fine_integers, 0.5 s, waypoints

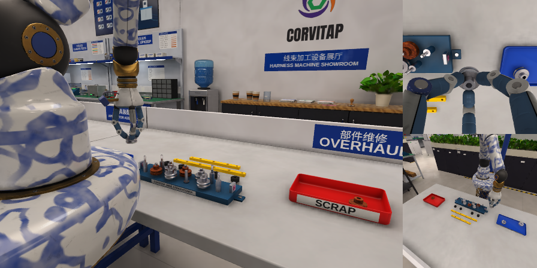R 432 220 938, 1 1 -100, 51 86 1, 21, tips 0 -18 146, 16 10 146, -17 8 147. Base. Camera -94 -361 1111, 84 50 -22, 52 -86 0
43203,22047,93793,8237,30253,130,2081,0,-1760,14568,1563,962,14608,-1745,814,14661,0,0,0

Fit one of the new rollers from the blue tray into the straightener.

41017,2733,93440,8242,30292,-2,634,0,-367,13867,-278,-167,13508,296,-150,13441,11,0,-1
